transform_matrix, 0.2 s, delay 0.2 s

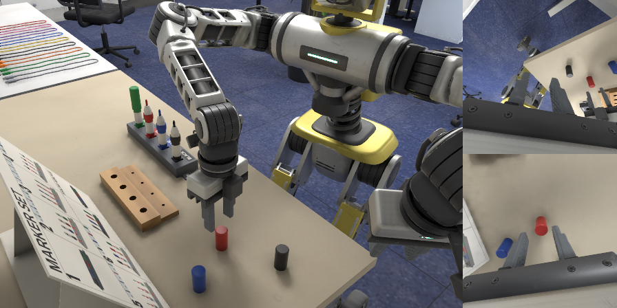R 469 19 81, 0 0 -100, -100 1 0, 42. L 453 322 210, -31 -22 -92, 58 -82 0, 35. Base. Camera 854 387 601, -62 -54 -57, -66 75 1
right matrix: -0.012 -1.000 -0.001 0.469 -1.000 0.012 -0.001 0.019 0.001 0.001 -1.000 0.081; gripper: 0.042
left matrix: 0.757 0.576 -0.310 0.453 0.532 -0.818 -0.220 0.322 -0.380 0.001 -0.925 0.210; gripper: 0.035
base: 0.000 0.000 0.000

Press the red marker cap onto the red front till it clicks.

right matrix: -0.012 -1.000 -0.001 0.468 -1.000 0.012 -0.001 0.022 0.001 0.001 -1.000 0.060
